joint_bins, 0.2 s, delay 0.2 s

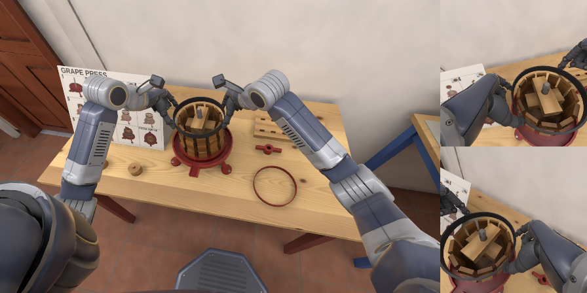R joints 9 56 -56 86 36 -75 54, 548 81 235, -8 38 -92, 98 17 -1, 49, tips 10 4 126, 14 90 127, 6 45 63, -10 43 56, -22 42 51. L joints 59 41 -53 106 45 -83 33, 520 238 233, 6 -41 -91, -98 -18 1, 48, tips 10 -5 125, 14 -90 127, 6 -45 62, -10 -43 56, -22 -42 51. Torso joints 642. Base. Head 10 55. Camera 105 14 692, 56 10 -82, 17 -98 0

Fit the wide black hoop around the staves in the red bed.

129 121 125 125 123 135 126 89 128 128 128 128 128 128 128 128 128 128 128 128 128 128 128 131 118 124 125 122 135 121 88 128 128 128 128 128 128 128 128 128 128 128 128 128 128 128 128 128 128 128 128 128
